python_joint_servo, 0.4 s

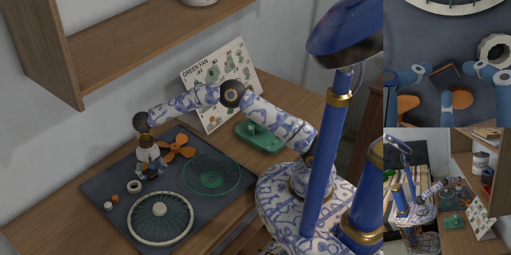R joints -24 60 36 64 -34 66 19, 505 395 42, 0 -1 -100, 76 65 -1, 50, tips 0 -33 146, 29 16 147, -29 16 147. Torso joints 524. Base. Camera -500 849 1190, 64 -41 -65, -58 -82 -4
arm.servo_j([-0.411, 1.042, 0.635, 1.124, -0.598, 1.157, 0.332])
arm.gripper.move(0.050)
arm.move_thumb(0.000, -0.033, 0.146)
arm.move_index(0.029, 0.016, 0.147)
arm.move_middle(-0.029, 0.016, 0.147)
torso.move(0.524)
base.move(0.000, 0.000, 0.000)

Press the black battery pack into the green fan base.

arm.servo_j([-0.412, 1.058, 0.625, 1.135, -0.604, 1.128, 0.337])
arm.gripper.move(0.041)
arm.move_thumb(0.000, -0.028, 0.146)
arm.move_index(0.024, 0.014, 0.146)
arm.move_middle(-0.024, 0.014, 0.146)
